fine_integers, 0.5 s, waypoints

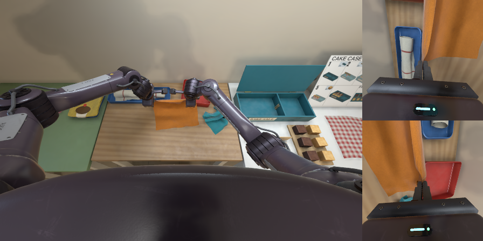R 593 -46 108, 39 0 -92, 92 0 39, 2. L 594 163 108, 39 0 -92, -92 0 -39, 2. Base. Head 0 62. Camera 121 1 755, 47 0 -88, 0 -100 0
59307,-4607,10763,20013,20020,4123,196,59394,16291,10829,-19959,20073,-4111,241,0,0,0,0,10817

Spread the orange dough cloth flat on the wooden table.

59337,-4734,11150,19904,19954,4197,79,59465,16363,11244,-19931,19887,-4243,557,15,8,-1,-7,10806
